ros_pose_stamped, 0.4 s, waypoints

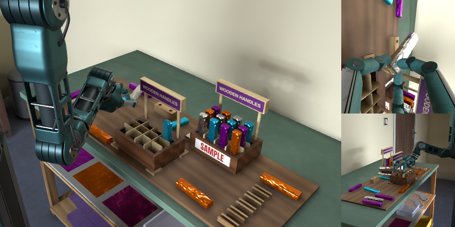R 299 364 159, 63 60 -50, 69 -13 72, 19, tips 0 -23 151, 6 4 149, -20 11 151. Base. Camera 141 -757 834, 23 81 -55, 97 -26 2
pose: {position: {x: 0.2991, y: 0.3636, z: 0.1594}, orientation: {x: 0.560, y: 0.659, z: 0.499, w: 0.053}}
gripper: {position: 0.0188}
thumb: {thumb_x: 0.0000, thumb_y: -0.0229, thumb_z: 0.1513}
index: {index_x: 0.0064, index_y: 0.0037, index_z: 0.1491}
middle: {middle_x: -0.0198, middle_y: 0.0114, middle_z: 0.1510}
base: {forward: 0.0000, left: 0.0000, turn_left: 0.000}

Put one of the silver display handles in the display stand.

pose: {position: {x: 0.2969, y: 0.3040, z: 0.2078}, orientation: {x: 0.279, y: 0.789, z: 0.525, w: 0.153}}
gripper: {position: 0.0038}
thumb: {thumb_x: -0.0010, thumb_y: -0.0066, thumb_z: 0.1435}
index: {index_x: 0.0009, index_y: 0.0007, index_z: 0.1466}
middle: {middle_x: -0.0024, middle_y: -0.0050, middle_z: 0.1392}
base: {forward: 0.0001, left: 0.0000, turn_left: 0.000}
